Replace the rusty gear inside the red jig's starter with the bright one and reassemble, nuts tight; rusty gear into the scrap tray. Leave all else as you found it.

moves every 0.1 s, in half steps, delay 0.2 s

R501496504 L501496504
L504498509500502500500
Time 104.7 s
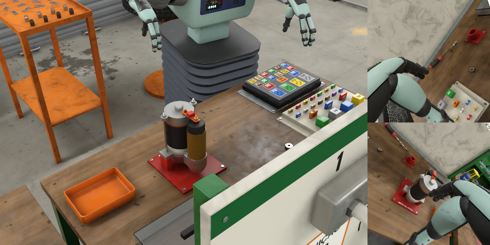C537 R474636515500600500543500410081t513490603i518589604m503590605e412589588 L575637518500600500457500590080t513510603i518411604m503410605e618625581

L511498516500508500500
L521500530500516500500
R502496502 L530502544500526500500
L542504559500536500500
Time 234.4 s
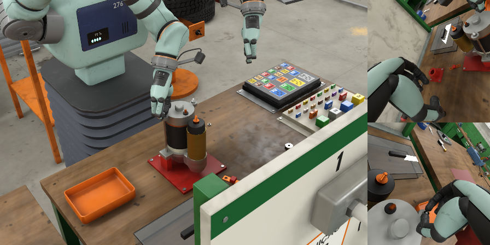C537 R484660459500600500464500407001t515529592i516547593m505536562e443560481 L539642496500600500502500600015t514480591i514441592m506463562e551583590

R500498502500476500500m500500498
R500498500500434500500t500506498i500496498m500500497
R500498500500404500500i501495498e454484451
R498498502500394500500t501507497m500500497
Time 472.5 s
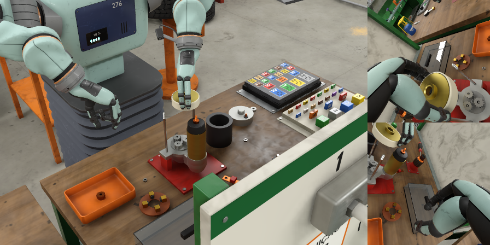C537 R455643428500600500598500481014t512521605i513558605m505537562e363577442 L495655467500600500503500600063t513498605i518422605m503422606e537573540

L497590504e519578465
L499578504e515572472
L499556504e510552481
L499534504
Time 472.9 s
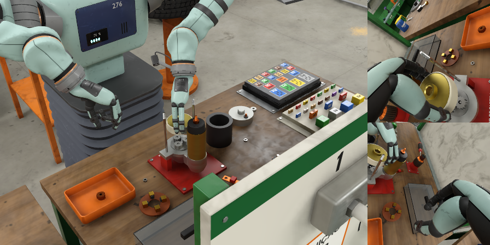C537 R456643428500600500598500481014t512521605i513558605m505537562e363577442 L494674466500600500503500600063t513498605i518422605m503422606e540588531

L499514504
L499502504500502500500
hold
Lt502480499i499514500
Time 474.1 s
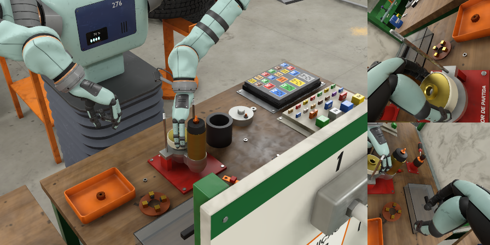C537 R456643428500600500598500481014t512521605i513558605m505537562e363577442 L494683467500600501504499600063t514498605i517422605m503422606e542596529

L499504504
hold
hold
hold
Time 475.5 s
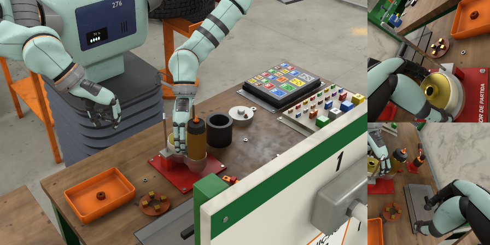C537 R456643428500600500598500481014t512521605i513558605m505537562e363577442 L494685467500600501504499600079t514506604i517414605m503415606e542598529

L500496502
L499492504
L499482504
L500468502
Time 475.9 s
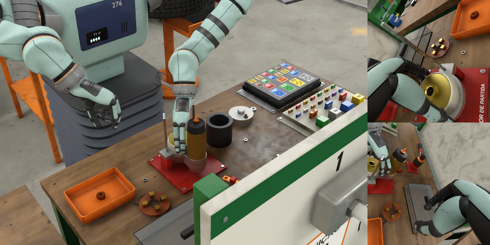C537 R456643428500600500598500481014t512521605i513558605m505537562e363577442 L494684467500600501504499600080t513508604i517414605m503414606e542597529

L500450502
L501430504
L501412504t500493500i500504500m500504499e481422523
L502400502i500509500
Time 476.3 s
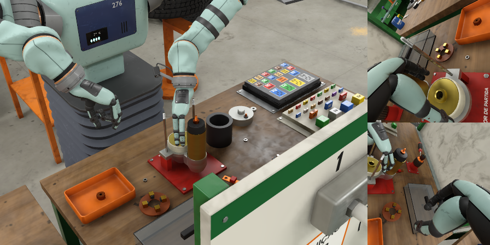C537 R456643428500600500598500481014t512521605i513558605m505537562e363577442 L494674467500600501504499600080t513508604i517414605m503414606e541589532

L507402497500498500500t500494500i500504500m500504500
L520414492t500496500i500503499m500506500
L541436479500496500500t500495500i500501500m500503500
L563460467500494500500t500489501i500506501m500504500
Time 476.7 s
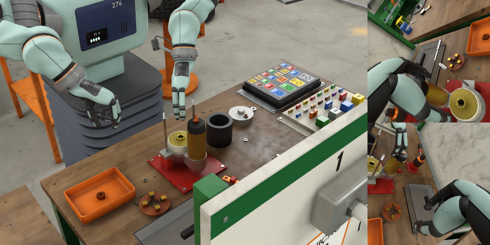C537 R455642428500600500598500481014t512521605i513558605m505537562e363577442 L497652465500600501503499600067t513500604i517421605m503420605e537572539

L579484458500492500500t500498500i500502500m500501500
L588504454500492500500t500502500i501500500m500502500
L591518452498492500500i500498499m500501500
L591526452498490500500
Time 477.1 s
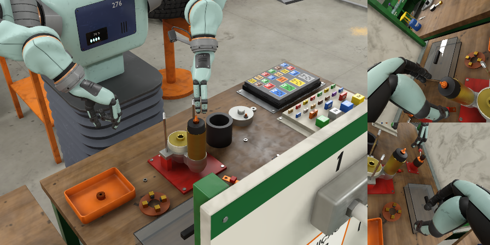C537 R456643428500600500598500481014t512521605i513558605m505537562e363577442 L512650457499600501498499600060t513496605i517424606m503422605e539574541

L588530454498490498500
L588532454498492498500e508554469
L586534453498492498500
L584538455498492498500
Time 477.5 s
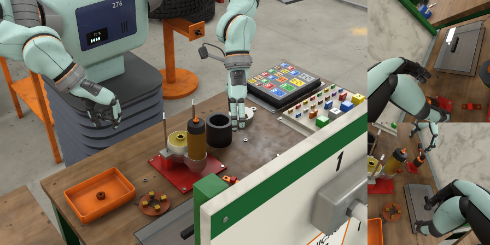C537 R456643428500600500598500481014t512521605i513558605m505537562e363577442 L531657445499600501492499600063t513498604i517422605m503422605e542585536

L577542460498492500500
L563546467498494500500
L545542476498496498500
L527532487
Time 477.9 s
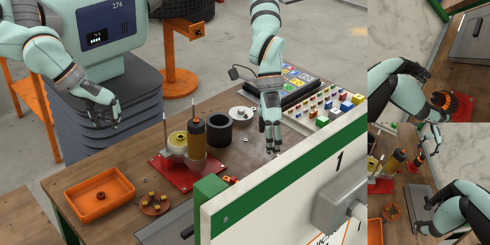C537 R456643428500600500598500481014t512521605i513558605m505537562e363578442 L548666436499600501486499599063t513498604i517422605m503422605e543600530

L511520496498498498500
L502508502
hold
hold
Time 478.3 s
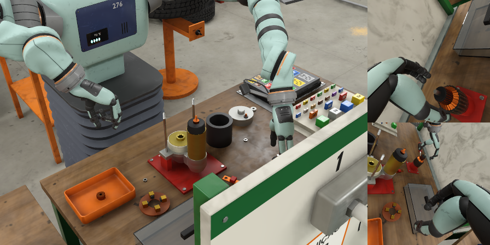C537 R456642428500600500598500481014t512521605i513558605m505537562e363578442 L552671434500600500485500599063t513498604i517422605m503422605e542606527

hold
L500502502
L500508502
L497518504
L497526504
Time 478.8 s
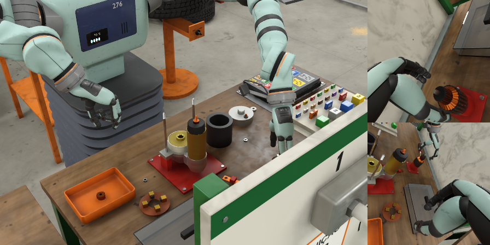C537 R456643428500600500598500481014t512521605i513558605m505537562e363578442 L552672434500600500485500599063t513498604i517422605m503422605e542606527

L499532504
L499534504
L499530504
L499522504
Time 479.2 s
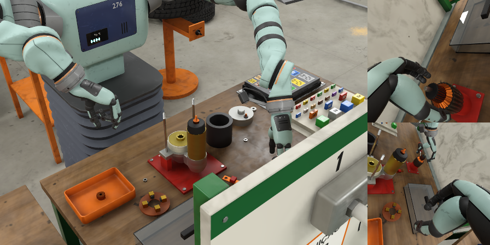C537 R456643428500600500598500481014t512521605i513558605m505537562e363578442 L552678434500600500485500599063t513498604i517422605m503422605e542611526

L498512502
L497506504
L499500504
hold
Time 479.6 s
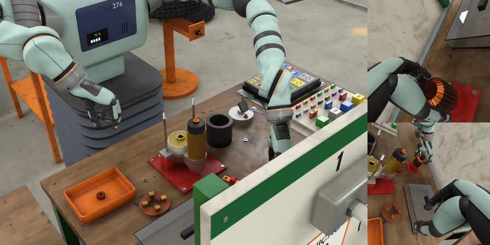C537 R456643428500600500598500481014t512521605i513558605m505537562e363578442 L552683434500600500485500599063t513498604i517422605m503422605e541613525

hold
Lt500497500i500504500m500503500
Lt500495500i500507500m500505500
Lt500495500m500505500
Lt500495500i500506500m500505500
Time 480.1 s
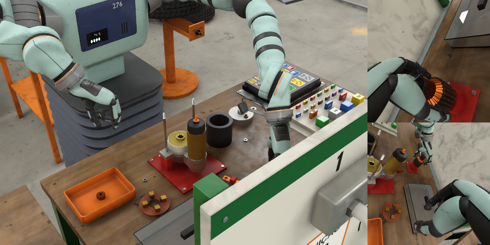C537 R456643428500600500598500481014t512521605i513558605m505537562e363578442 L552684434500600500485500599059t513496604i517425605m503425605e541613525

Lt500495500i500506500m500505500
Lt500495500i500506500m500505500
Lt500496500i500501500m500505500
Lt500496500m500505500
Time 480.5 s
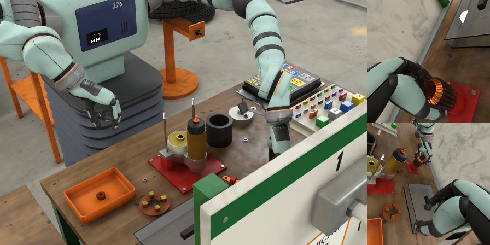C537 R456643428500600500598500481014t512521605i513558605m505537562e363578442 L552683434500600500485500599047t513491604i517431605m503430605e541613525

Lt500494500i500505500m500501500
Lt501480497i500514499m500505499
Lt502468492i500522496m500510498
Lt503466490i500524495m501512497
Lt503465489i499525494m501514497
Li499525494
hold
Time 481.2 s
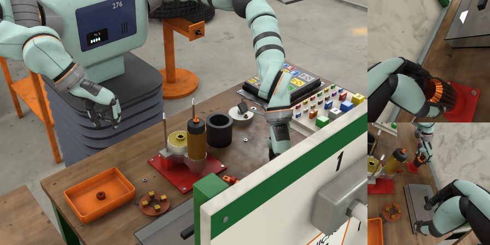C537 R456643428500600500598500481014t512521605i513558605m505537562e363578442 L552683434500600500485500599042t513487605i518433605m504432605e541613525

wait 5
L497498506
hold
hold
hold
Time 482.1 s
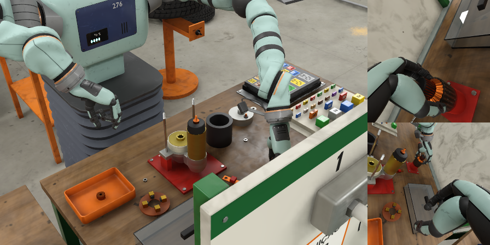C537 R456643428500600500598500481014t512521605i513558605m505537562e363578442 L551683434500600500485500599042t513487605i519433605m504432605e541613526

L499494504e495498495
L499488504
L499474504
L499456506
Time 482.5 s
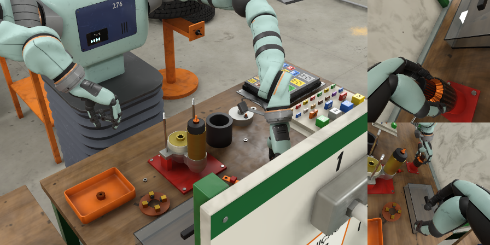C537 R456643428500600500598500481014t512521605i513558605m505537562e363577442 L552683434500600500485500599042t513487605i519433605m504432605e541612525

L497438506
L495422505
L488414510498502500500
L475414516e503446517
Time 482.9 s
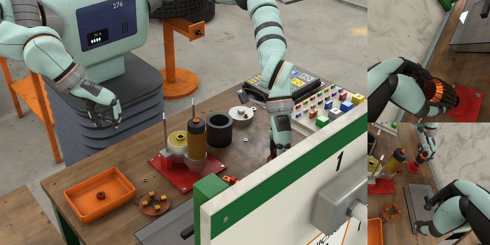C537 R456643428500600500598500481014t512521605i513558605m505537562e363577442 L552672434500600500485500599042t513487605i519433605m504432606e542606527

L461414525500504500500e502438521
L449416533500506500500e501436529
L438420539500508500500e499438528
L431418540500510500500e496440532
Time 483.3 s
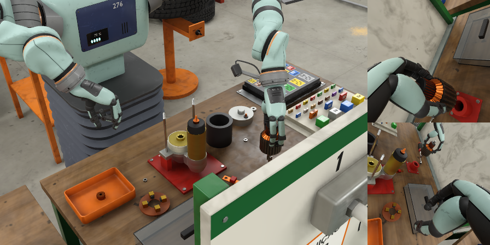C537 R456643428500600500598500481014t512521605i513558605m505537562e363578442 L544656438500600499488501599042t513487605i519433605m504433606e543592533

L431420542502510502500e490440531
L431426544502508502500e490450529
L427434543500510500500e490454531
L424446547500510500500e487458524
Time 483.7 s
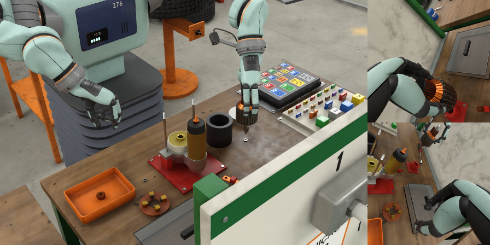C537 R456643428500600500598500481014t512521605i513558605m505537562e363577442 L529640447500600499494501600042t513488605i519433605m504433606e542578541

L417462549502510500500e486462522
L413478553502512500500e484466517
L410490554500512502500e483470513
L411500552500512502500t504465488e480474506
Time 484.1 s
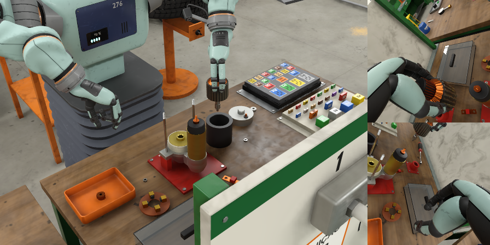C537 R456643428500600500598500481014t512521605i513558605m505537562e363577442 L512633457501600500503500600042t513488605i519433605m504433606e539569547

L424518545502510500500
L442540536502508500500
L465564522
L484580511
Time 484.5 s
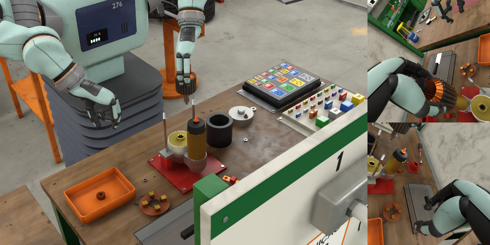C537 R455642428500600500598500481014t512521605i513558605m505537562e363578442 L496638466500600500510500600042t514487605i519433605m504433606e535565547

L493582507500502502500
L497574506
L499554506
L499530506
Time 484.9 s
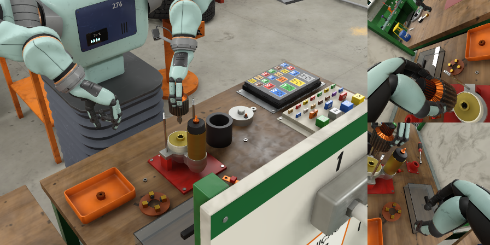C537 R456643428500600500598500481014t512521605i513558605m505537562e363578442 L493656467500600500511500599042t514487605i519433605m504433606e538574539

L499510504
hold
L499492504
hold
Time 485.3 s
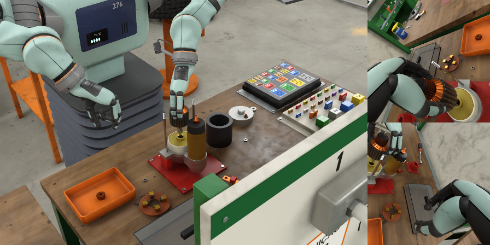C537 R456642428500600500598500481014t512521605i513558605m505537562e363578442 L493661467500600500511500599042t514488605i519433605m504433606e539578537

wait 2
L500494502
L500496502
L500500502
L502506502
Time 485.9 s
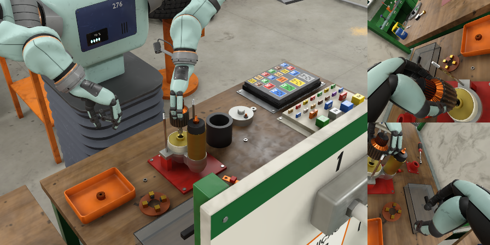C537 R456643428500600500598500481014t512521605i513558605m505537562e363578442 L493661467500600500511500599042t514488605i519433605m504433606e539578537

L501514504
L499520504
L499524504
L500522502
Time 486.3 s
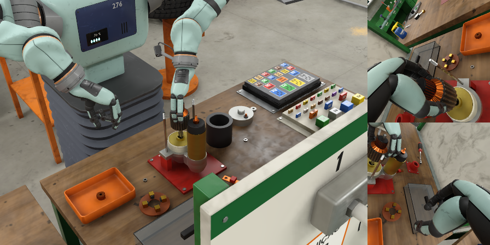C537 R456643428500600500598500481014t512521605i513558605m505537562e363578442 L494665467500600500511500599042t514488605i519433605m504433606e540582535

L499516504
L499506504
L499500504500500500500
hold
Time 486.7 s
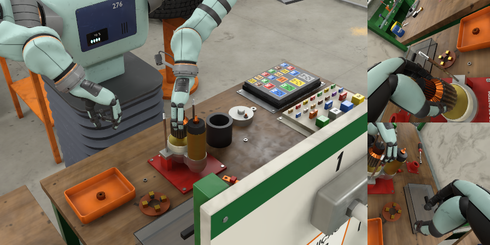C537 R456643428500600500598500481014t512521605i513558605m505537562e363578442 L494671467499600500511500599042t514488605i519433605m504433606e541587534

hold
L502496502
hold
L499494504
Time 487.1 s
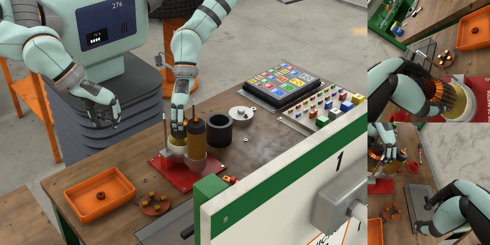C537 R456643428500600500598500481014t512521605i513558605m505537562e363578442 L494671467499600500511500599042t514488605i519433605m504433606e541587534

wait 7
Lt502466490i498524494
L499496504t501483497i499512498m500506498
Lt500501500i501500500m500500501
Li501499500m500499500
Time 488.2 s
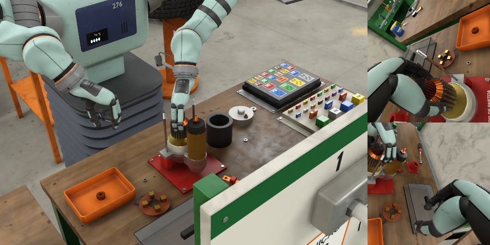C537 R456643428500600500598500481014t512521605i513558605m505537562e363578442 L494671467499600500511500599042t514488605i518433605m504433606e541587534

Lt500501500i500498500m500498500
Lt500501500i500498500m500498500
Lt500502500i500497500m500497500
Lt500509500i500492500m500492500
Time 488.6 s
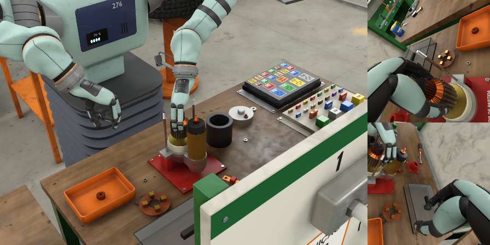C537 R456643428500600500598500481014t512521605i513558605m505537562e363578442 L493671467499600500511500599047t514490605i519431605m504431606e541586534

Lt499510499i499490500m500490499
Lt499507500i499494500m500493500
Li499499500m500498500
Lm500501500
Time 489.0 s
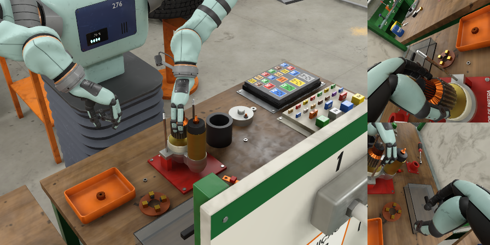C537 R456643428500600500598500481014t512521605i513558605m505537562e363578442 L493671467499600500511500599063t513498605i518422606m503422606e541586534

L502494502
L502482502
L500466502
L499446504
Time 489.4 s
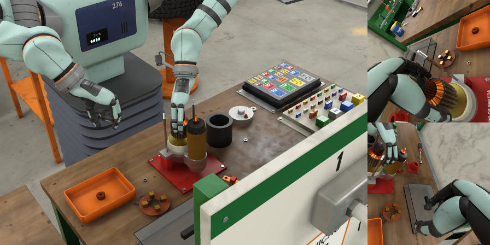C537 R456643428500600500598500481014t512521605i513558605m505537562e363578442 L494669467499600500511500599064t513500605i518423606m503422605e541585534

L503428507t500501500i500498500m500498500
L513424515500498500500t500507500i500492500m500492500
L527432528t500511499i500489499m500488500
L545454543500496500500
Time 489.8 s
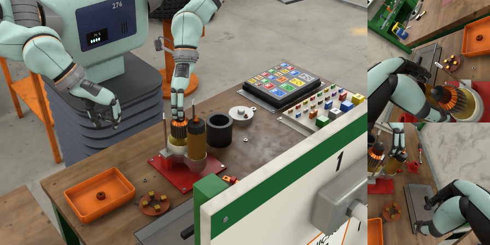C537 R455643428500600500598500481014t512521605i513558605m505537562e363578442 L495656468500600500510500599069t513501605i518420606m503420606e539574541

L563484557500494500500i500496499e527492574
L566516557500494500500
L559546554500494500500
L550570546
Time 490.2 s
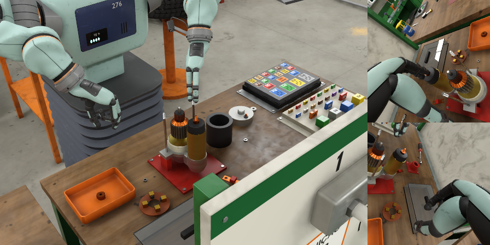C537 R456642428500600500598500481014t512521605i513558605m505537562e363578442 L507652478499600499507501600080t513510603i518411604m503410605e545572556

L542584538500496498500
L536586533500496498500
L531580530500496498500
L524564525
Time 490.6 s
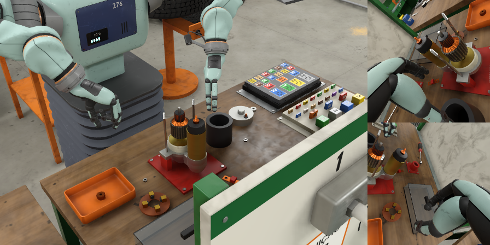C537 R456643428500600500598500481014t512521605i513558605m505537562e363578442 L517669487500600499504501600080t513510603i518411604m503410605e553586563

L517542517500498500500
L508520510
L501504504
hold
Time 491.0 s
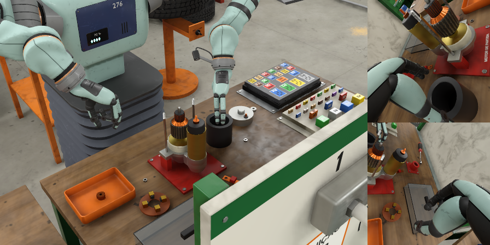C537 R456642428500600500598500481014t512521605i513558605m505537562e363578442 L521680490500600500502500600080t513510603i518411604m503410605e556595565

hold
hold
hold
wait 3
L498502500
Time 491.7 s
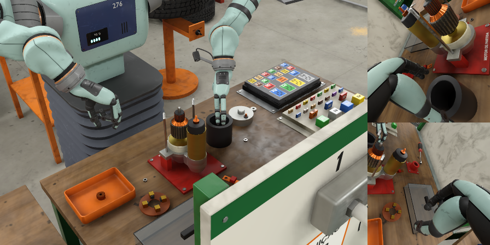C537 R456642428500600500598500481014t512521605i513558605m505537562e363578442 L521680490500600500502500600080t513510603i518411604m503410605e556595565

L498508500
L500516502
L500522502
L500524502
L498522502
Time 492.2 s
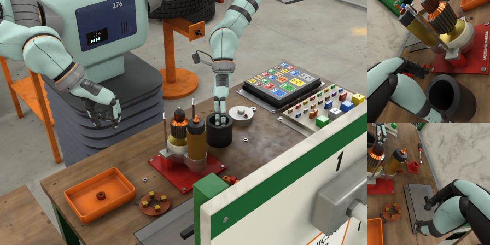C537 R456643428500600500598500481014t512521605i513558605m505537562e363578442 L521683490500600500502500600080t513510603i518411604m503410605e557598564

L498514502
L500504502
hold
hold
